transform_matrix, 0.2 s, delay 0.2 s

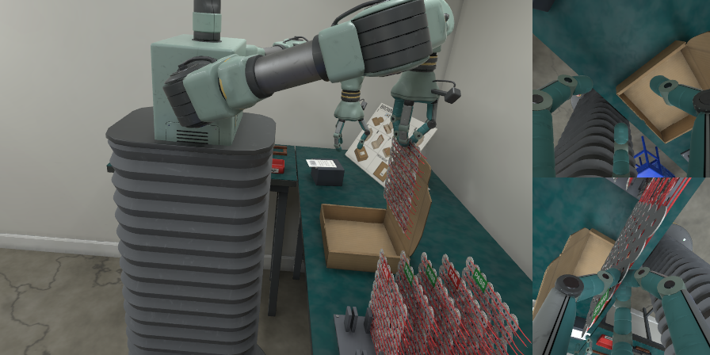R 484 -130 413, 4 0 -100, -100 2 -4, 0, tips 0 -9 145, 6 5 144, -4 5 145. L 442 310 250, 7 1 -100, 98 -18 7, 69, tips 0 43 147, 37 -21 147, -37 -21 147. Base. Camera 196 -945 661, -1 91 -41, 100 4 7
right matrix: -0.016 -0.999 0.042 0.484 -1.000 0.016 -0.004 -0.130 0.003 -0.042 -0.999 0.413; gripper: 0.000; thumb: 0.000 -0.009 0.145; index: 0.006 0.005 0.144; middle: -0.004 0.005 0.145
left matrix: 0.178 0.982 0.068 0.442 0.984 -0.179 0.006 0.310 0.018 0.066 -0.998 0.250; gripper: 0.069; thumb: 0.000 0.043 0.147; index: 0.037 -0.021 0.147; middle: -0.037 -0.021 0.147
base: 0.000 0.000 0.000

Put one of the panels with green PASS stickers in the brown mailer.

right matrix: -0.016 -0.996 0.092 0.505 -1.000 0.016 -0.003 -0.022 0.002 -0.092 -0.996 0.402; gripper: 0.042; thumb: 0.000 0.022 0.122; index: -0.027 -0.015 0.110; middle: 0.030 -0.017 0.108
left matrix: 0.178 0.982 0.068 0.442 0.984 -0.179 0.005 0.310 0.017 0.066 -0.998 0.250; thumb: 0.000 0.043 0.146
